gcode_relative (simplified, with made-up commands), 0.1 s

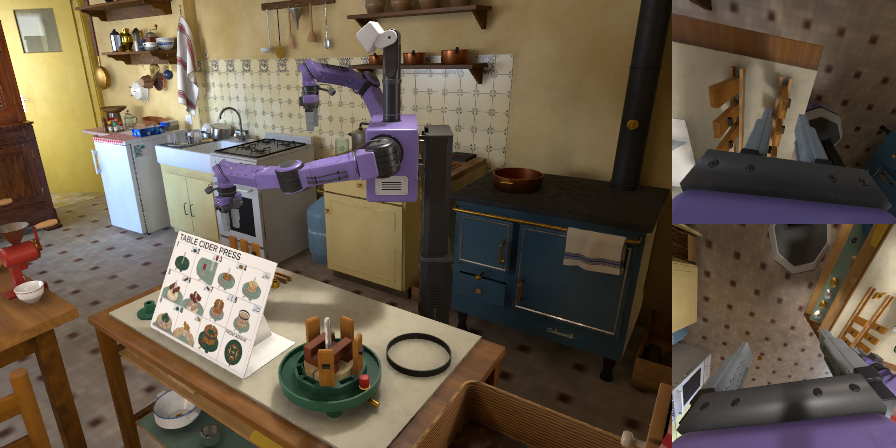R 370 -206 487, 0 0 -100, 0 100 0, 94. L 644 85 165, -1 0 -100, -51 -86 0, 34. Base. Camera -3 1705 794, 14 -93 -35, -99 -14 -4

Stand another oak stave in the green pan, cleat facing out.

G4 P0
